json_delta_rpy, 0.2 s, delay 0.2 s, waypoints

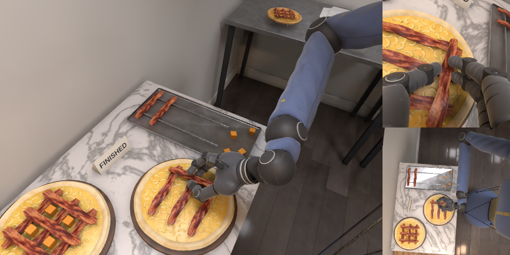R 578 59 57, 69 3 -73, 30 -92 24, 12, tips 0 -19 177, 15 12 177, -15 19 179. Base. Camera 381 441 702, 35 -60 -72, -82 -56 6

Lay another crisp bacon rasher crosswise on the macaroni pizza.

{"arm": {"position": {"x": 0.4, "y": 0.0, "z": 0.3}, "rotation": {"roll": 0.0, "pitch": 0.1, "yaw": 0.0}, "grip": 0.11, "thumb": {"thumb_x": 0.0, "thumb_y": -3.2, "thumb_z": 0.1}, "index": {"index_x": 0.0, "index_y": 3.0, "index_z": 0.0}, "middle": {"middle_x": 0.0, "middle_y": 2.5, "middle_z": 0.1}}, "base": {"forward": 0.1, "left": 0.0, "turn_left": 0.0}}
